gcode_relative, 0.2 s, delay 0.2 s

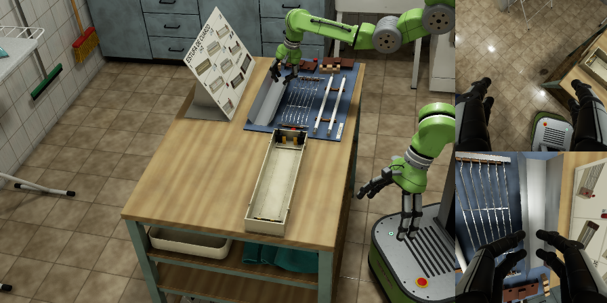R 484 -475 116, 22 -14 -97, 82 -51 26, 16, tips 18 -16 146, 18 16 146, -18 16 147, -18 -16 147. L 504 399 274, 43 8 -90, 21 -98 1, 126, tips 18 74 147, 18 -74 147, -18 -74 147, -18 74 147. Base. Camera 973 1167 1246, -11 -75 -65, -97 23 -10

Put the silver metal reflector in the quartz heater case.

T1 G91 G1 X-0.1 Y0.1 Z-25.0 A0.0 B0.0 C0.0 S16.0
